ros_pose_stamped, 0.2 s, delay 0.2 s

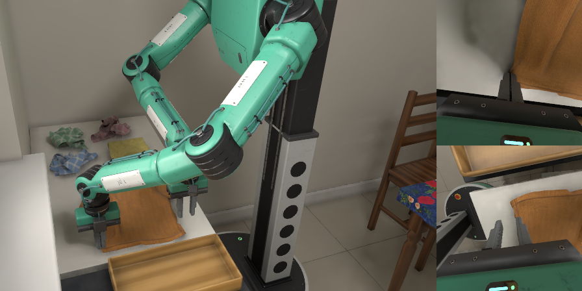R 340 203 846, 1 0 -100, 100 0 1, 26. L 592 208 799, -1 0 -100, -100 0 1, 1. Base. Camera 679 1141 1633, -36 -80 -49, -92 38 7
right_pose: {position: {x: 0.3403, y: 0.2032, z: 0.8465}, orientation: {x: 0.706, y: 0.709, z: 0.002, w: 0.002}}
right_gripper: {position: 0.0264}
left_pose: {position: {x: 0.5923, y: 0.2081, z: 0.7988}, orientation: {x: 0.707, y: -0.707, z: -0.003, w: 0.003}}
left_gripper: {position: 0.0012}
base: {forward: 0.0000, left: 0.0000, turn_left: 0.000}

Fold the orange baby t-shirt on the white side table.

right_pose: {position: {x: 0.3405, y: 0.1990, z: 0.8634}, orientation: {x: 0.706, y: 0.709, z: 0.000, w: 0.003}}
left_pose: {position: {x: 0.5924, y: 0.2081, z: 0.7992}, orientation: {x: 0.707, y: -0.707, z: -0.004, w: 0.002}}
left_gripper: {position: 0.0000}
